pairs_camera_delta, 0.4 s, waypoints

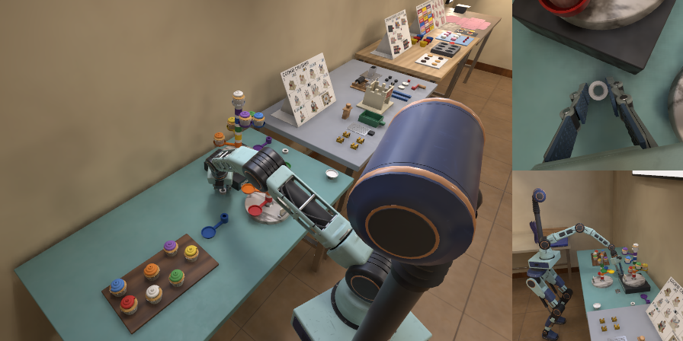R -146 78 1403, -3 40 92, 100 5 1, 31. Base. Camera 996, 4 -76 -64

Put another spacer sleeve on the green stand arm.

position x=+51 y=-91 z=-108 rotation rx=-1.8 ry=+4.1 rz=+3.5 grip=-31 | base forward=+0 left=+0 turn_left=+0.0
